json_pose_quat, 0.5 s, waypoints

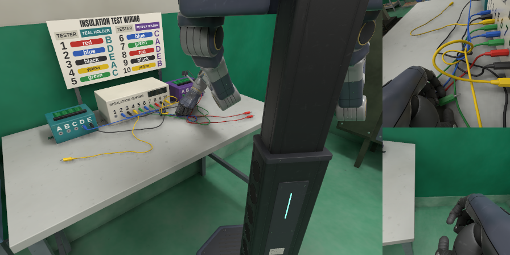R 443 -339 154, -4 40 -91, 100 9 0, 12, tips 17 28 106, 17 66 108, 6 43 74, -10 40 66, -21 39 59. L 477 288 1, 21 35 -91, 86 -51 0, 11, tips 18 -28 106, 17 -66 108, 7 -43 74, -10 -40 67, -21 -39 60. Base. Camera -598 273 532, 87 -3 -50, -6 -100 -3
{"right": {"position": [0.443, -0.339, 0.154], "rotation": [0.153, -0.661, -0.721, -0.140], "gripper": 0.012, "thumb": [0.017, 0.028, 0.106], "index": [0.017, 0.066, 0.108], "middle": [0.006, 0.043, 0.074], "ring": [-0.010, 0.040, 0.066], "little": [-0.021, 0.039, 0.059]}, "left": {"position": [0.477, 0.288, 0.001], "rotation": [0.103, -0.850, -0.484, -0.179], "gripper": 0.011, "thumb": [0.018, -0.028, 0.106], "index": [0.017, -0.066, 0.108], "middle": [0.007, -0.043, 0.074], "ring": [-0.010, -0.040, 0.067], "little": [-0.021, -0.039, 0.060]}, "base": [0.000, 0.000, 0.000]}

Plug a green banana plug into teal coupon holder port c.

{"right": {"middle": [0.006, 0.044, 0.073]}, "left": {"position": [0.486, 0.283, -0.004], "rotation": [0.093, -0.877, -0.433, -0.185], "gripper": 0.012, "thumb": [0.017, -0.028, 0.106], "little": [-0.021, -0.040, 0.059]}}
